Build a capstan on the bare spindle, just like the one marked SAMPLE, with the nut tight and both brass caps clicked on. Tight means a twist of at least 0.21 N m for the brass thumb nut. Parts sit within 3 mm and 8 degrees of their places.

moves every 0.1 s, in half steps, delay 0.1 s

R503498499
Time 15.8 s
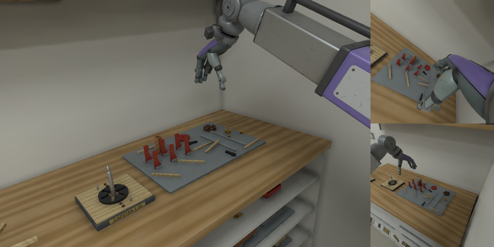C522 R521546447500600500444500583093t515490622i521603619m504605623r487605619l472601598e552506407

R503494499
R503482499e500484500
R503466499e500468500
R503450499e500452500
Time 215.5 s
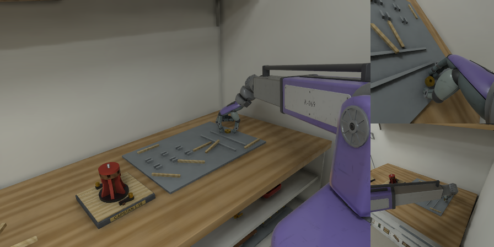C522 R545618520500600500407500537037t515521622i524573623m507574623r491532578l481532571e574564489

Rt500504500i500496500m500496500
Ri500496500m500496500
Rt500504500i500496500m500496500
Rt500504500i500496500m500496500
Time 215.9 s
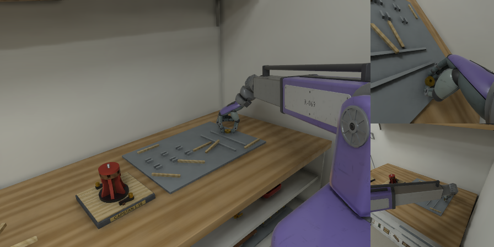C522 R545618520500600500407500537028t515525622i524568623m506569623r491532578l481532571e574564489

Rt500504500i500495500m500496500
Rt500504500i500495500m500496500
Rt500502500i500499500m499500500
Rt501509497i499497499m500497498r500499498l501500499
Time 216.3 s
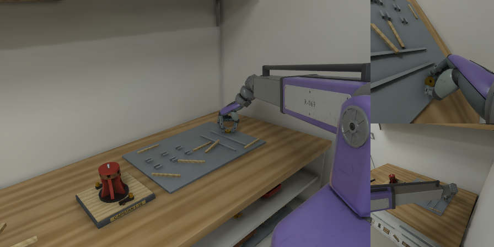C522 R545618520500600500407500537022t515527622i524564623m507565623r491532578l481532571e574563489

Rt501515495i499493498m500494497r500499496l502499496
Rt502519494i499490498m500492497
R499492497t501517494r500499496l502499496
R499480497t501512496i499493498m500495498r500499496l502499496
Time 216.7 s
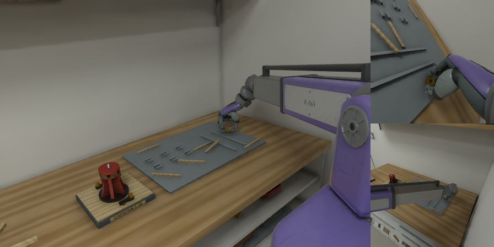C522 R545618520500600500407500537020t515529622i524564623m506564622r492531575l482531567e574564489

R501470498r500499496l501499496
R501466498r500499496l501499496
R501472498r500499496l501500497
Rr500499496l501500497
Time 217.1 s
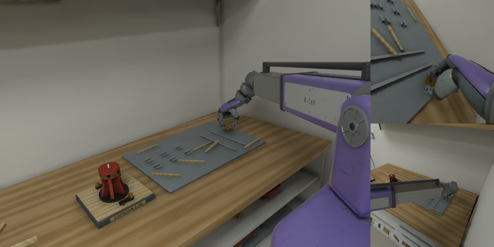C522 R545613520500600500407500537020t515529622i524564623m507564622r492529571l483530562e574560489

Rt502512496r500499496
hold
Rr500500496l500501499
R499496497
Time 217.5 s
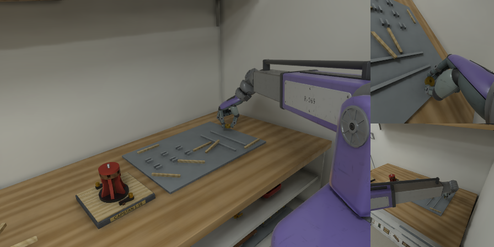C522 R545612520500600500407500537020t515529622i524564623m507564622r492528567l484530559e573558488

R485492489500498500500
R469488477500494500500
R439482456500488500500m499495499r500500497l500500499
R416478439500484500500
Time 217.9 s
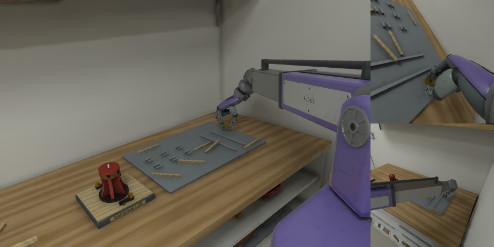C522 R543611519500600500407500536020t515529622i524564623m507564622r492529565l483531557e571557487

R400474425500480500500
R396474419497480501500
R399474418497480501500t503514496i498492498m500495498
R401474419499480502500t503516495m500494498
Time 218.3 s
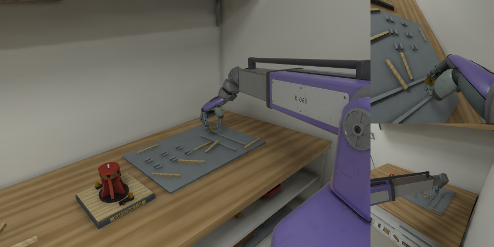C522 R524606505500600500403500524020t515529622i524564623m506564623r492528564l483531556e556553478

R402474416499478502500t503517494i498490497m500493497
R405474415497480501500t502517494
R406474413497480501500
R407474411499480502500
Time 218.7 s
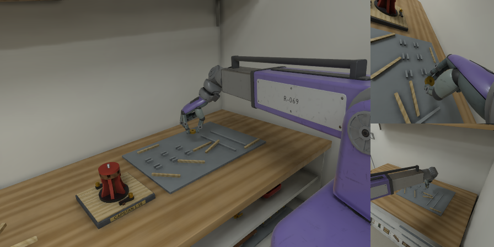C522 R504602489500600499400500510019t516529621i523564623m506563622r492528563l483531556e539549466

R408474407499478502500
R411474406497480501500
R414474405497480501500
R414474403497480501500
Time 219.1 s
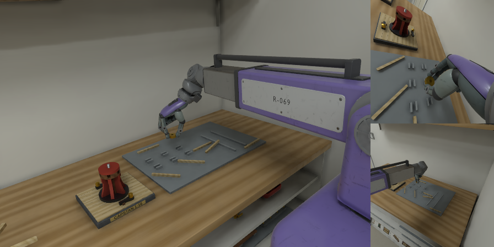C522 R485597470500600499400500496019t516529621i523564623m506563622r492528563l483531556e524545453

R417474402499478502500
R420474402499478502500
R420474397497478501500
R422476396497480501500
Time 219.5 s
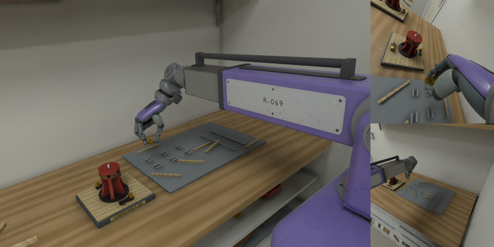C522 R468592451501600498402500481019t516529621i523564623m506563622r492528563l483531556e509541440

R424474397497480501500t500517495
R429476397497480501500
R438484405497480501500
R449496419499484502500
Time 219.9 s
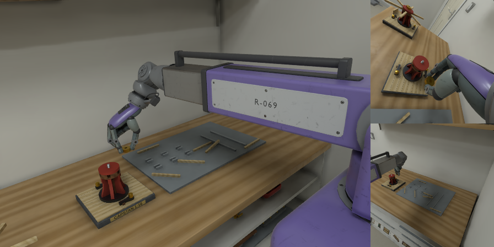C522 R452587430501600497405500468020t515529622i523564623m506563622r492528563l483531556e494537426

R466504445499488502500
R480508467
R493506486497496501500t502514495i499491498m500494498
Rt502512496i499493498m500496498
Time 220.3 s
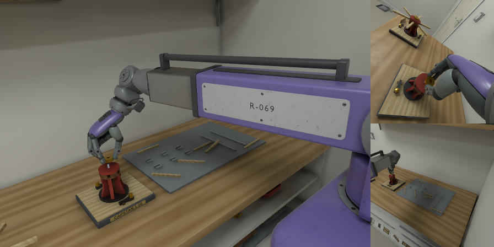C522 R444588418501600497409500459020t514529622i523564623m506564622r492528563l483531556e487538417

hold
hold
Ri499492499
hold
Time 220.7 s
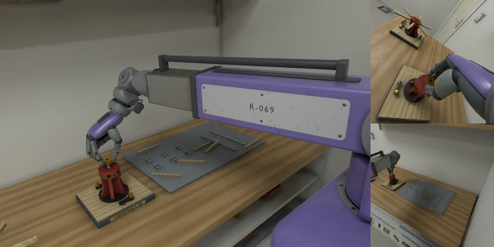C522 R444588417501600496409500459020t515529622i524564623m506564622r492528563l483531556e486538418

hold
hold
hold
hold
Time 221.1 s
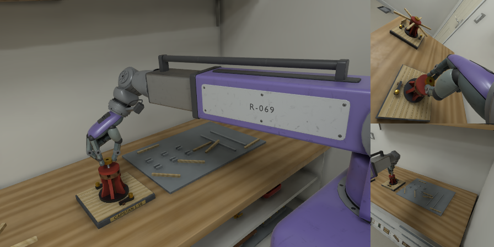C522 R444588418501600496409499459020t515529622i524564623m506564622r492528563l483531556e486538418

hold
R504498500
Rt502513496i498492498m500495499
Rt502514496
Ri498491498
Rm500494498
hold
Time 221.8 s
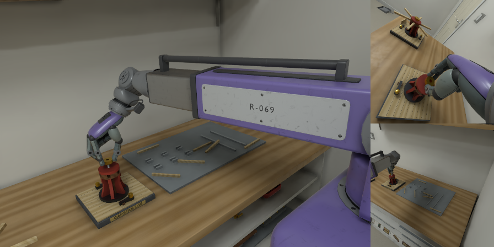C522 R444589418501600496409499459020t515529622i523564623m506564623r492528563l483531556e486538418

R502498501501502503500t502511496i499492498m500495498
R501500503500502504500
R502502501
R502504501
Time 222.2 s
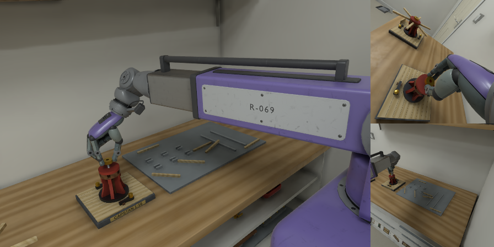C522 R444589418499600497409498459020t515529622i523564623m506564622r492528563l483531556e487539417

R502506501
R502510501
hold
hold
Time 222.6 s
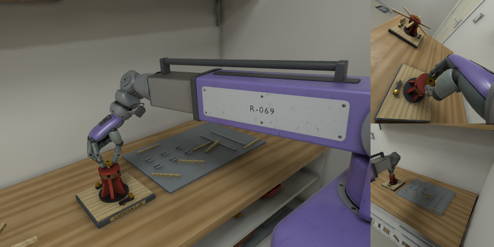C522 R444591418499600496409498460020t515529621i523564623m506564622r492528563l483531556e487540418

hold
R504498500500530500500
R504500500500560500500
R504500500502592501500
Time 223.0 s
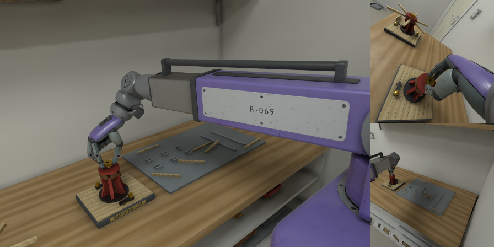C522 R444591418499600496404498471020t515529621i523564623m506564622r492528563l483531556e488540416

R504500500502612501500t502513496i499491498
R505498498502620501500t502515496i499490498m500494498
R503498497502620501500t502516495i498488497m500492497
R503500499502618501500
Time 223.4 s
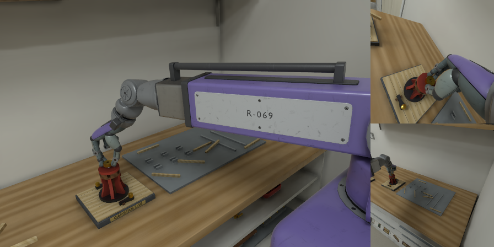C522 R444591418497600498410499543020t515530621i524565623m506565623r492528563l483531556e493540399

R503500499502618501500
R503500499503620499500t503515495
R503498499503624499500
R502498501503624499500
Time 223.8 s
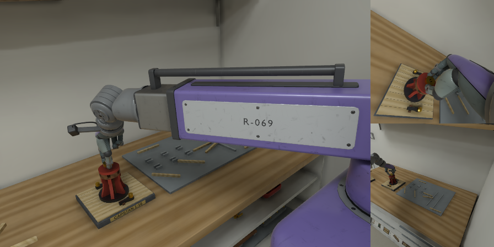C522 R444591418496600500460499592019t515530621i523565623m507564622r492528563l483531556e483540383

R502500501501626498500
R503500499501626498500
R503498499501622498500t502514496i499490498m499494498
R503498499499610497500t501506498i500496499m500498499r500500499
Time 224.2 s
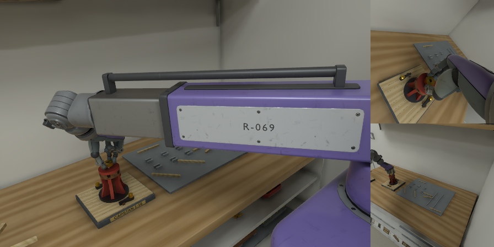C522 R444591418497600504552498586019t515529622i523564623m507563622r492528563l483531556e461541381

R502498501499588497500t499500500i500501500m500501500r500500501
R502498501499558497500r499500500
R503498499499526497500t501500500i499501500m500501500r500500499
Rt502500500i500501500m500501500r500500499
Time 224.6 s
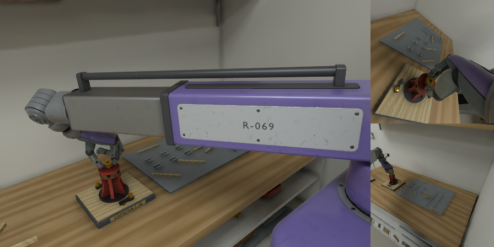C522 R444591418500600505588498548023t513527622i523565623m507565622r492528564l483531556e446541389

Rt502498500i500503500m500502500
Rt501495500i500507500m500506500r500500503l500500502
Rt501494500i500506500m500506500r499501506l500500508
Rt500497500l500500506
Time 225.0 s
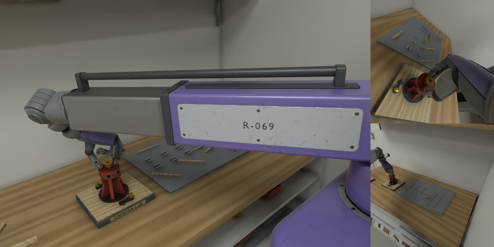C522 R444591418500600504588498547031t515524622i523570623m507569622r492528565l483530557e445541390

R502498501498492499500m500502500r499502509l500501509
R502496501496468500500t500501500
R501496503493440501500r500502506
R502496501494412499500l500502504
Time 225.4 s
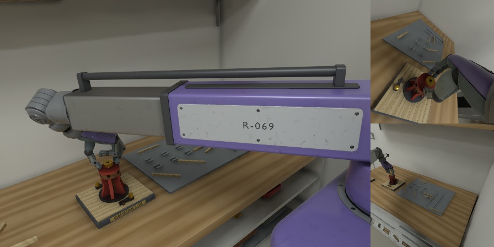C522 R444591418500600502581499559035t515522622i523572623m507572622r491530576l482531567e446541389

R503496499497392501500l500501502
R503496499500384500500l500501502
R504496500501384503500l500500502
R504498500501382503500
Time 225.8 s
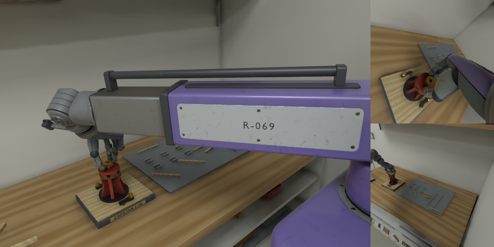C522 R444591418501600499522500597035t515523622i523572623m507572622r492532578l482532569e462540381

R504498500501382503500
R503496499501384503500
R503496499501384503500
R504496500500382504500
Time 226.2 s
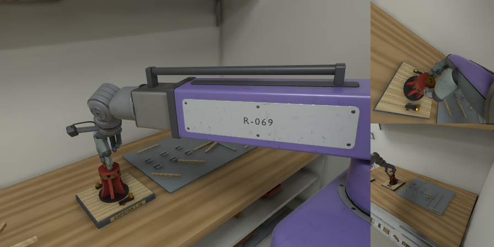C522 R444591417502600500446501584035t515523622i523572623m507572622r492532578l482532570e482540384

R504498502500382504500
R503496503498384504500
R501496503499384502500
R502496501497382501500
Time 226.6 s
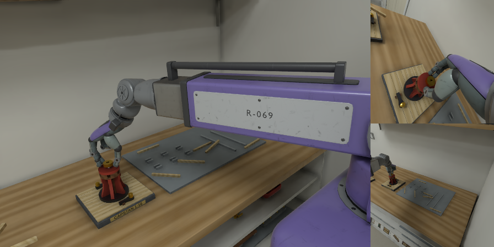C522 R444591417501600501402501520035t515523622i523572623m507572622r492532578l482532570e492540398

R502496501497388503500
R502496501497406503500
R503496503497428501500t500502500i500497500m500499500
R502498501498458499500t500505500i500494500m500496500
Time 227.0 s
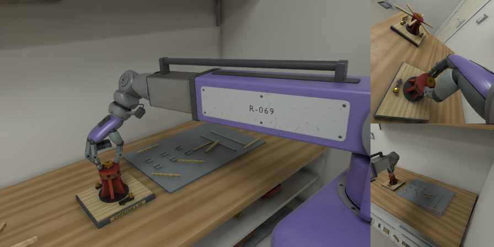C522 R444591418500600501410500457035t515523622i523572623m507572622r492532578l482532570e487540416

hold
Rt500504500i500494500m500496500
Rt500504500i500494500m500496501
Rt500499500i500494499m500496500
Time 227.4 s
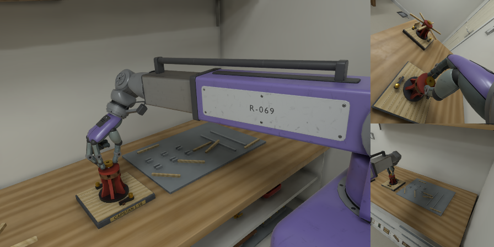C522 R444591418500600501419500441025t515527622i523565623m507567623r492532578l482532570e483540420

Ri500499500m500495500
Rm500494500
Rt500507498i500497499m500498499
Rt501515496i499493498m499495497r500499496l501500497
Rt502519494i499490498m499492496l502499496
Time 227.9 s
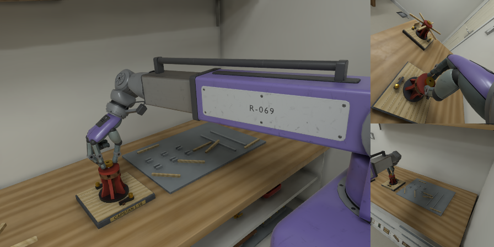C522 R444591418500600500419500441022t515527622i524564623m507564623r492532578l482532570e483540420

Rt502515496i499492499m499492497r500499496
R504496500499508502500m500493497r500499496l502499496
R504496500499532502500i498492498r500499496l501499496
R504498500500560500500r500499496l501499496
